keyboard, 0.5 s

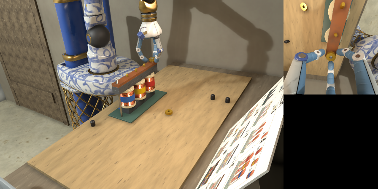R 15 323 947, 1 100 0, -59 0 81, 37, tips 0 -26 146, 23 13 147, -23 13 147. Base. Camera 498, -4 46 89, 100 9 0

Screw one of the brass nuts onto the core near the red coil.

> w1 x9 thumb 0 4 0 index -4 -2 1 middle 4 -2 0
